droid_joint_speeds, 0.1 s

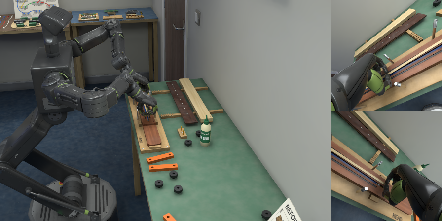R joints 108 60 -107 129 -121 73 -107, 445 -216 63, 0 -7 -100, 100 3 0, 0, tips 17 36 107, 19 53 108, 7 44 65, -11 43 57, -22 41 52. L joints 110 25 -111 122 60 -73 107, 440 32 49, 1 -7 -100, -100 -2 0, 0, tips 18 -35 107, 19 -54 108, 6 -44 65, -10 -42 57, -22 -41 53. Torso joints 336. Base. Camera 271 -1687 916, 15 86 -48, 99 -17 0

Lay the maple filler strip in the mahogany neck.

[0.00, 0.00, 0.00, 0.00, 0.00, 0.00, 0.00, 1.00, 0.000, 0.000, 0.000, 0.000, 0.000, 0.000, 0.000, 0.000, 0.000, 0.000, 0.000, 0.000, 0.000, 0.000, 0.000, 0.00, 0.00, 0.00, 0.00, 0.00, 0.00, 0.00, 0.92, 0.000, 0.000, 0.000, -0.010, -0.039, 0.001, 0.000, 0.011, 0.040, 0.004, 0.005, 0.037, -0.004, -0.001, 0.019, 0.000, 0.000, 0.000, 0.00]
